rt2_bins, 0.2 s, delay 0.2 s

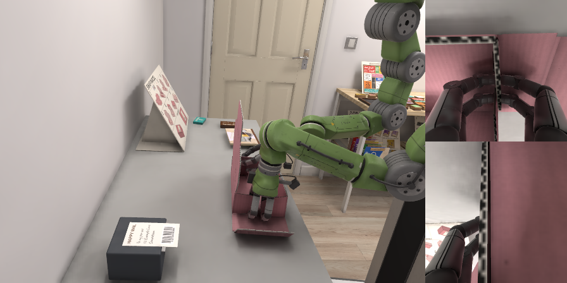R 478 -111 45, 81 2 -58, -3 100 1, 4, tips 18 -10 145, 18 10 142, -18 10 145, -18 -10 145. L 451 112 0, 11 -1 -99, 2 100 0, 0, tips 18 11 128, 18 -5 128, -18 -7 130, -18 8 131. Base. Camera 563 852 543, 3 -92 -40, -100 -6 6

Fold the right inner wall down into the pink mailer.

0 128 128 124 128 128 128 255 128 128 128 128 128 128 128 128 128 128 128 128 128 128 128 128 128 128 255 128 128 128 128 128 128 128 128 128 128 128 128 128 128 128
